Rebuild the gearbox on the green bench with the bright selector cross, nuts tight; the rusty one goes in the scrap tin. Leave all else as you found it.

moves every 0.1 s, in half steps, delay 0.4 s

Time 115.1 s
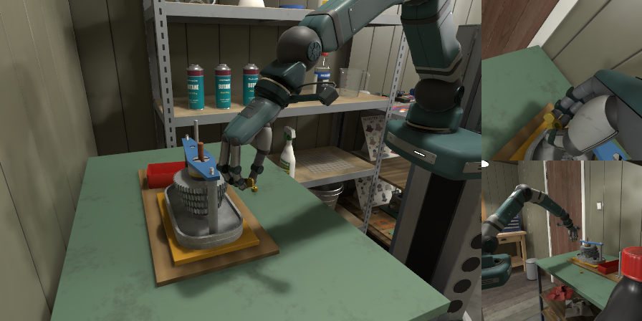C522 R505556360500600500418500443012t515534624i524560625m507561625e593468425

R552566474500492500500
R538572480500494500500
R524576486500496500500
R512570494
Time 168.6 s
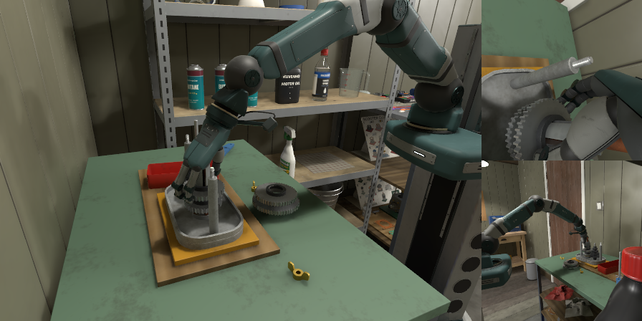C522 R480566382484594531440516421065t516507625i524587625m506587625e578482427

R524432514t499526496m500485497
R548460524
R570492537
R584518543
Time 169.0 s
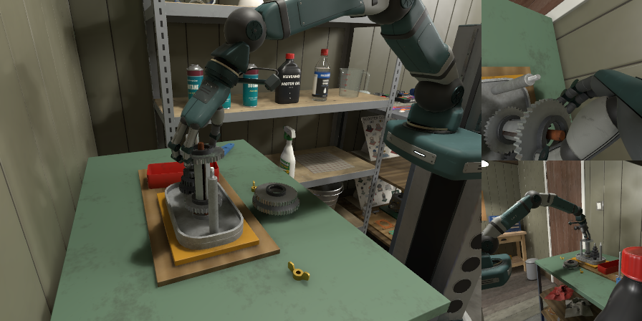C522 R480546382484594530440516421064t516508625i524587625m506587626e582477429

R590530545
R590532547
R588536545
R584544543
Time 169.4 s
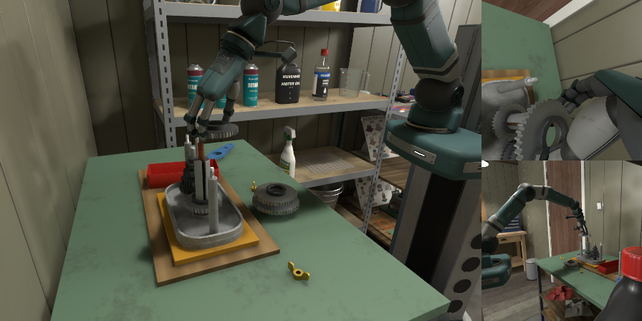C522 R489538387484594530440515421064t515507624i524587625m506587625e591466433

R574556539
R562568533500502498500
R540582520
R518588510
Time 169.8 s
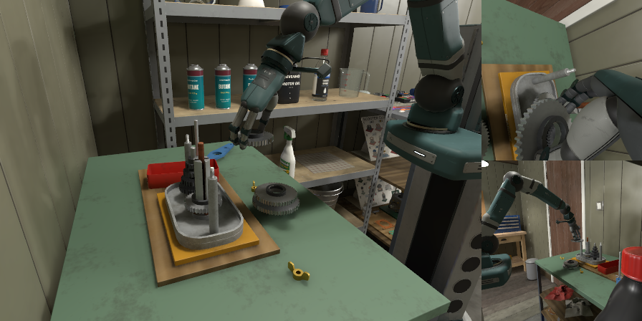C522 R509546397483594530440515421064t515507624i524587625m506587625e605455440

R504574504
R500550502
R500526500
R500510500
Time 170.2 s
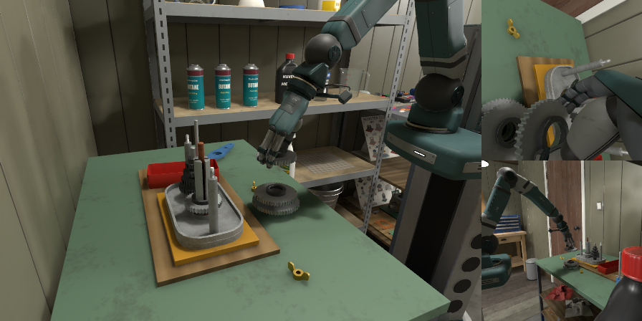C522 R522561403484594530439515422064t515507624i524587625m506587625e609453442

R500500500
hold
hold
R502508500504494502500
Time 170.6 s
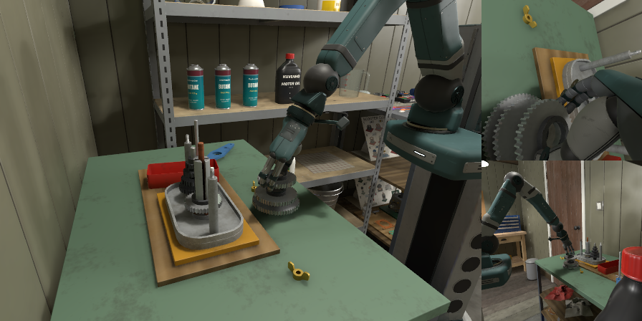C522 R522573404485594531439515422064t515507624i524587625m506587625e602457439

R502518498504490504500
R502522498504492504500
R502518500
R502508500502498500500
